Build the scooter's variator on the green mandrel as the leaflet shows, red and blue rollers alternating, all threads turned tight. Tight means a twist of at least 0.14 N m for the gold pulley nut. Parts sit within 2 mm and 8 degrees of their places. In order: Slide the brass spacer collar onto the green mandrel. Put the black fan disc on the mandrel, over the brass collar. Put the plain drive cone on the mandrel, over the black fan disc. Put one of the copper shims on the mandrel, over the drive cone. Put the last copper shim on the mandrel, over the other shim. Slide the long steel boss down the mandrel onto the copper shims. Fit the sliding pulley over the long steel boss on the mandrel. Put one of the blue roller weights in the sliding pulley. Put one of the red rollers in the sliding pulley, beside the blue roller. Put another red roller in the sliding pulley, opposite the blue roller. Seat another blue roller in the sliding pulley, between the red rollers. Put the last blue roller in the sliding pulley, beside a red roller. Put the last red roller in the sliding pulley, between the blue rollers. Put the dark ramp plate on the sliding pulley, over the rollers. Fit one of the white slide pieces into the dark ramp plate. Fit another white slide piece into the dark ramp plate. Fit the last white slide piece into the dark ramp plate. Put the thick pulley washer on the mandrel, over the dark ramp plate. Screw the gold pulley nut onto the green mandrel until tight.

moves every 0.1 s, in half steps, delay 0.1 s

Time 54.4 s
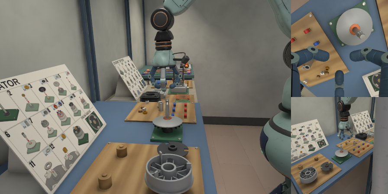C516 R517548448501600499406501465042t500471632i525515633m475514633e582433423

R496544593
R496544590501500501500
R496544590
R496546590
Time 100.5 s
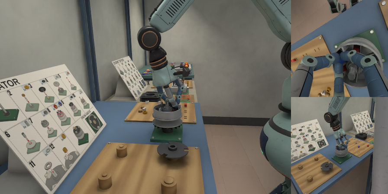C516 R526556428535593512413537467006t500492644i510504646m488505646e568440416

hold
hold
Ri485497492
hold
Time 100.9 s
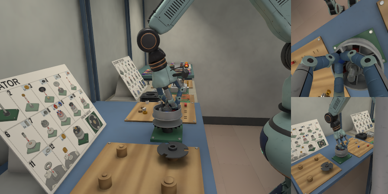C516 R526557428536593511413538468006t500492644i510504646m488505646e567441416

Rm515496492
R500494500
R500490500
R500492500
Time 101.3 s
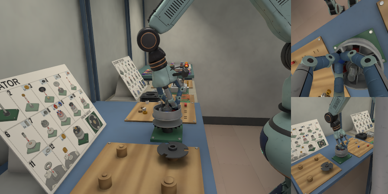C516 R526556428536593511413538468006t500492644i510504646m488505646e568440416

hold
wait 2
R500502500497502500500m516496492
R500506500
R501508501499502499500
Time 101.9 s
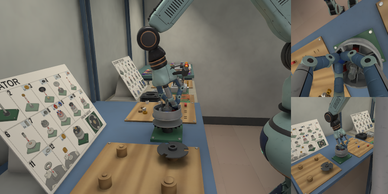C516 R526556428536593509413537469006t500492644i510504646m488505646e567441416

R501508501
hold
Rt500503498
hold
